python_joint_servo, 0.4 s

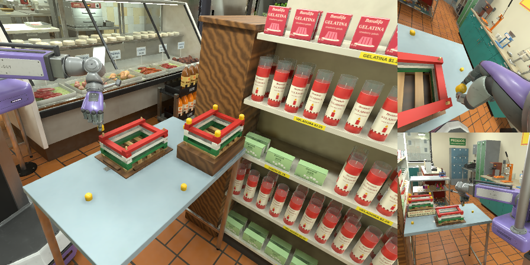R joints -27 91 23 -37 -87 85, 574 146 171, 1 -1 -100, 55 -83 1, 1, tips 15 33 122, 16 65 122, 7 32 71, -8 28 65, -17 31 57. Torso joints 705. Base. Camera 1211 -475 656, -29 81 -50, 92 39 9
arm.servo_j([-0.476, 1.583, 0.023, -0.650, -1.510, 1.477])
arm.gripper.move(0.001)
arm.move_thumb(0.015, 0.033, 0.122)
arm.move_index(0.016, 0.065, 0.122)
arm.move_middle(0.007, 0.032, 0.071)
arm.move_ring(-0.008, 0.028, 0.065)
arm.move_little(-0.017, 0.031, 0.057)
torso.move(0.705)
base.move(0.000, 0.000, 0.000)

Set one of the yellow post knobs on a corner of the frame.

arm.servo_j([-0.528, 1.549, 0.031, -0.647, -1.560, 1.592])
arm.gripper.move(0.000)
arm.move_thumb(0.017, 0.048, 0.116)
arm.move_index(0.018, 0.050, 0.119)
arm.move_middle(0.007, 0.032, 0.070)
arm.move_ring(-0.008, 0.029, 0.063)
arm.move_little(-0.016, 0.030, 0.057)
